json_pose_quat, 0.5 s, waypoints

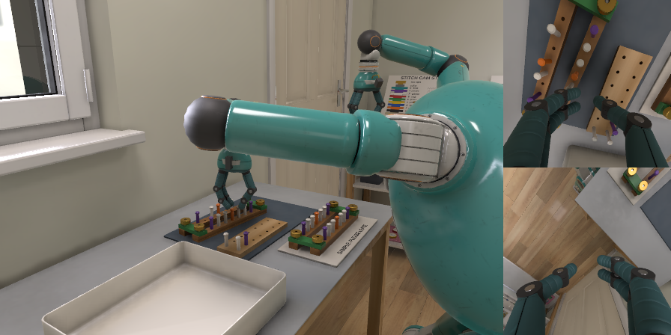R 349 -348 252, -1 0 -100, 68 74 -1, 29, tips 0 -24 145, 12 23 147, -12 23 147. L 525 129 85, 1 0 -100, -97 -22 -1, 18, tips 0 18 146, 12 -17 147, -12 -17 147. Base. Camera -55 900 445, 54 -80 -27, -83 -56 -2
{"right": {"position": [0.349, -0.348, 0.252], "rotation": [0.003, -0.363, -0.932, 0.003], "gripper": 0.029, "thumb": [0.000, -0.024, 0.145], "index": [0.012, 0.023, 0.147], "middle": [-0.012, 0.023, 0.147]}, "left": {"position": [0.525, 0.129, 0.085], "rotation": [0.006, -0.782, 0.623, -0.003], "gripper": 0.018, "thumb": [0.000, 0.018, 0.146], "index": [0.012, -0.017, 0.147], "middle": [-0.012, -0.017, 0.147]}, "base": [0.000, 0.000, 0.000]}

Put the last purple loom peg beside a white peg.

{"right": {"position": [0.348, -0.348, 0.252], "rotation": [0.003, -0.363, -0.932, 0.004], "gripper": 0.030, "thumb": [0.000, -0.023, 0.145]}, "left": {"position": [0.439, 0.195, 0.078], "rotation": [0.003, -0.725, 0.688, 0.002], "index": [0.012, -0.018, 0.147]}}
